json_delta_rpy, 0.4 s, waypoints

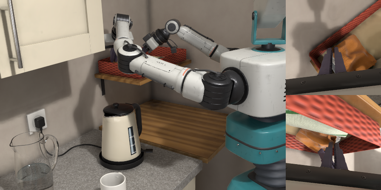R 678 188 325, 54 57 -62, -73 68 0, 6. L 764 226 331, 67 -12 -73, -17 -98 0, 8. Base. Camera -638 871 672, 82 -47 -33, -51 -86 -4

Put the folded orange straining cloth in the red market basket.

{"right": {"position": {"x": 0.5, "y": -0.8, "z": 0.4}, "rotation": {"roll": 0.5, "pitch": -0.5, "yaw": -0.3}, "grip": 0.12}, "left": {"position": {"x": -0.1, "y": -0.1, "z": 0.1}, "rotation": {"roll": 0.1, "pitch": -0.6, "yaw": -0.5}, "grip": 0.10}}
